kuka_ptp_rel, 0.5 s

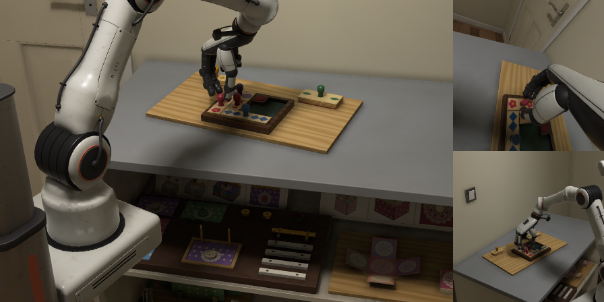R joints 6 29 87 17 74 -115, 659 60 881, -5 -5 -100, 32 95 -6, 32, tips 22 40 177, 34 93 178, 9 93 178, -14 57 93, -31 56 84. Torso joints 420. Camera -822 -986 1753, 71 49 -50, 56 -83 -3

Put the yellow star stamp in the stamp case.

PTP_REL {A1 -5.72, A2 11.47, A3 -19.31, A4 -1.14, A5 2.52, A6 8.12}
GRIP(39.5)
